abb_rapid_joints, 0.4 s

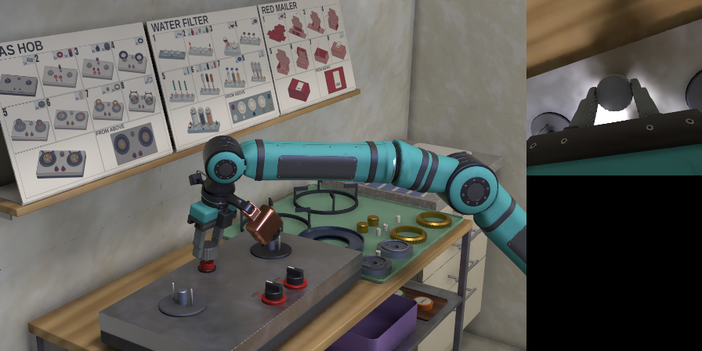R joints -40 39 47 -10 84 -132, 850 608 135, 24 -3 -97, -13 -99 -1, 49. Camera -75 1906 831, 49 -81 -31, -86 -51 0
MoveAbsJ [-39.9,39.0,46.8,-10.3,84.0,-132.3], vmax, fine, tool0;
g_MoveTo 48.5;

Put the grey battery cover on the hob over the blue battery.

MoveAbsJ [-39.9,39.1,46.9,-10.4,84.0,-132.5], vmax, fine, tool0;
g_MoveTo 38.5;
